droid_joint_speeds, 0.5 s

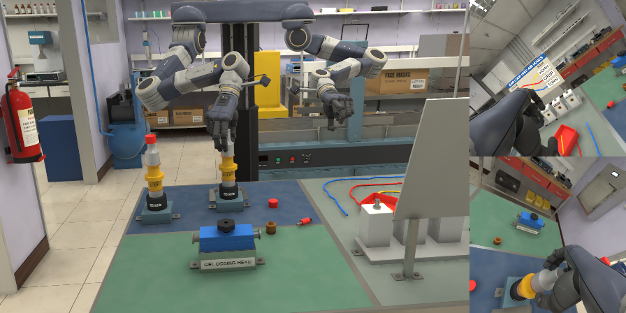R joints 27 58 -75 95 21 -102 81, 536 -133 196, 0 0 -100, 85 -52 0, 46, tips 15 16 124, 23 77 125, 6 78 125, -10 40 66, -22 40 58. L joints 72 68 -118 122 -14 -57 88, 500 209 213, 52 0 -85, -85 0 -52, 34, tips 16 -13 109, 15 -81 110, 6 -44 74, -9 -40 66, -21 -39 59. Torso joints 706. Base. Camera 1572 -254 488, -94 13 -30, 14 99 -3

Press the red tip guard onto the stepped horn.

[0.61, 0.09, -0.17, 0.12, 0.78, 1.07, -1.70, 0.51, 0.000, 0.000, 0.000, 0.000, 0.000, 0.000, 0.000, 0.000, 0.000, 0.000, 0.000, 0.000, 0.000, 0.000, 0.000, 0.00, 0.00, 0.00, -0.01, 0.00, 0.01, 0.00, 0.64, 0.000, 0.000, 0.000, 0.000, 0.000, 0.000, 0.000, 0.000, 0.000, 0.000, 0.000, 0.000, 0.000, 0.000, 0.000, 0.001, 0.000, 0.000, 0.000]
